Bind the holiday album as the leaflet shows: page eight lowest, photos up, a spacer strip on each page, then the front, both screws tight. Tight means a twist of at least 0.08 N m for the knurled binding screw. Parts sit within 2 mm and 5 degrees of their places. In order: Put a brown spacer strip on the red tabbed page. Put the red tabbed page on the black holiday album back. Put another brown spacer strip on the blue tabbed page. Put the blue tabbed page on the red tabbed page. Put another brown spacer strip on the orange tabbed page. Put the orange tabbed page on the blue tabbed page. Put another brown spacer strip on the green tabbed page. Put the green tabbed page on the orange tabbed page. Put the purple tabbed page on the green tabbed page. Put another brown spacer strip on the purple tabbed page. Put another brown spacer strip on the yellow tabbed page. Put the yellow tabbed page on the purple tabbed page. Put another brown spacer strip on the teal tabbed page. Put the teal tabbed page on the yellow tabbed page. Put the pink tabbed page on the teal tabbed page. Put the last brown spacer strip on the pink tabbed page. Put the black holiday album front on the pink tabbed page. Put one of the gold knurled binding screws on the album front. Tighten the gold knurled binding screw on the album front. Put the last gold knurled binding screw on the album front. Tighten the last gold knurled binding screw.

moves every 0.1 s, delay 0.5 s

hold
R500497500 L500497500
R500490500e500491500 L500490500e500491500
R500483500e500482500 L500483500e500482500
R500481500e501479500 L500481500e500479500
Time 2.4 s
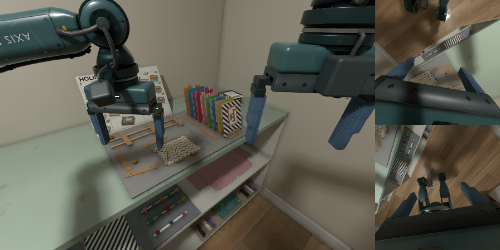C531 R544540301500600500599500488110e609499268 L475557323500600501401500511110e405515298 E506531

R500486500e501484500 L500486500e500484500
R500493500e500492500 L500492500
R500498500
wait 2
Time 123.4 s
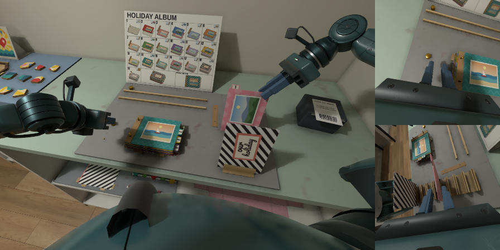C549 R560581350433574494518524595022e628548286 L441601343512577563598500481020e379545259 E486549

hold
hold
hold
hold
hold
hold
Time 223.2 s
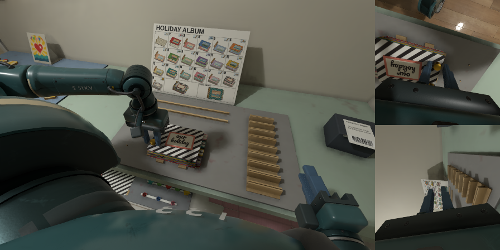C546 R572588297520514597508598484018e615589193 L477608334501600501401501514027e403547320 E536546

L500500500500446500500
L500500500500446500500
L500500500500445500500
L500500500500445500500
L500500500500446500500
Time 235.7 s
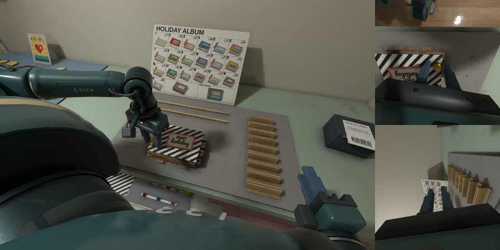C546 R572589297520514597508598484018e615589193 L477609334501600500412501548034e403548320 E536546

L475483507
L466481509
L462479511
L461479512500499500500
L463480511
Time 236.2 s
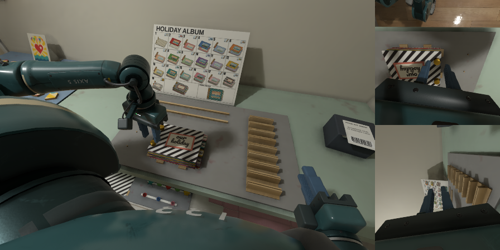C546 R572589297520514597508598484018e615589193 L476601334501600500412501548034e402546320 E536546

L470484509
L479489506
L489494503
L496498501
hold
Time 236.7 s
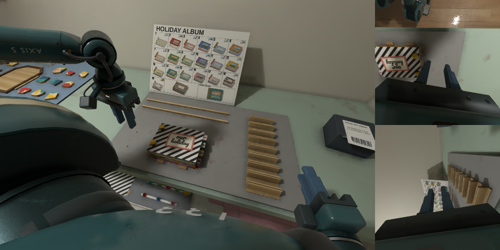C546 R572589297520514597508598484018e615589193 L457591340501600501412501547034e394521303 E536546

hold
hold
hold
hold
hold
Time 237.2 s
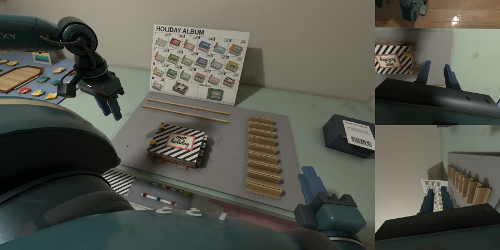C546 R572589297520514597508598484018e615589193 L449587342501600500412501547034e393515295 E536546

hold
hold
hold
hold
hold
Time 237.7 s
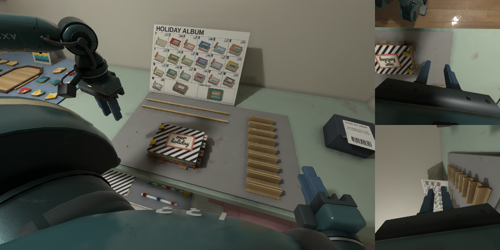C546 R572589297520514597508598484018e615589193 L449587342501600501412501547034e393515295 E536546

hold
hold
hold
hold
hold
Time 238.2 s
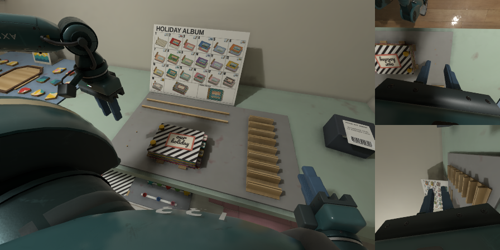C546 R572589297520514597508598484018e615589193 L449587342501600501412501547034e393515295 E536546

done
